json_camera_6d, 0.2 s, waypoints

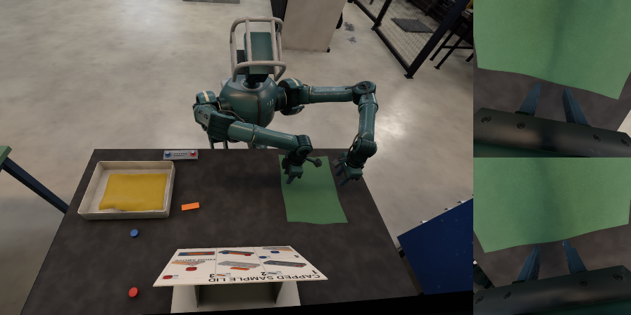R 222 84 956, -7 61 79, 1 79 -61, 40. L 453 93 964, -6 62 79, 0 -79 62, 40. Base. Camera 863, 6 -61 -79
{"right": {"position": [0.222, 0.084, 0.956], "rotation": [0.998, 0.038, 0.058, 0.006, 0.789, -0.614], "gripper": 0.040}, "left": {"position": [0.453, 0.093, 0.964], "rotation": [-0.998, -0.034, -0.050, -0.004, -0.788, 0.616], "gripper": 0.040}, "base": [0.000, 0.000, 0.000]}

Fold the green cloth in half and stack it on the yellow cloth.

{"right": {"position": [0.218, 0.100, 0.980], "rotation": [0.997, 0.029, 0.066, 0.017, 0.789, -0.614], "gripper": 0.055}, "left": {"position": [0.451, 0.106, 0.991], "rotation": [-0.998, -0.025, -0.058, -0.017, -0.789, 0.614], "gripper": 0.055}, "base": [0.000, 0.000, 0.000]}
